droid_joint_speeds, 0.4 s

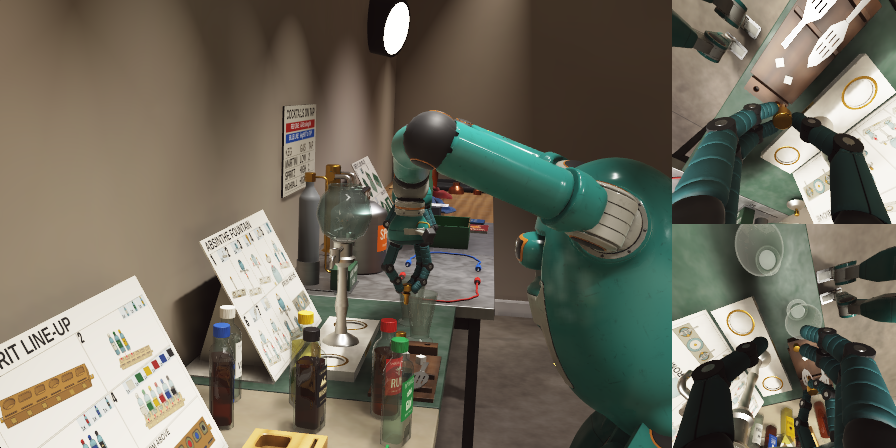R joints 116 61 -75 114 108 -90 -86, 417 -106 215, -1 0 -100, -96 26 1, 35, tips 0 -27 145, 12 26 147, -12 25 146. L joints 127 51 -95 113 -72 72 121, 406 48 161, 0 0 -100, 80 60 0, 12, tips 0 15 145, 12 -14 147, -12 -13 146. Torso joints 436. Base. Camera 252 1646 555, 18 -97 -17, -98 -19 3

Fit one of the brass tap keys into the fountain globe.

[-0.10, -0.36, -0.09, -0.10, -0.21, 0.14, 0.21, 0.72, 0.000, 0.000, 0.000, 0.000, 0.000, 0.000, 0.000, 0.000, 0.000, 0.12, 0.25, 0.22, -0.51, 0.29, 0.53, -1.04, 1.00, 0.000, -0.009, -0.001, 0.000, 0.004, -0.002, 0.000, 0.005, -0.002, 0.000, 0.000, 0.000, 0.000]
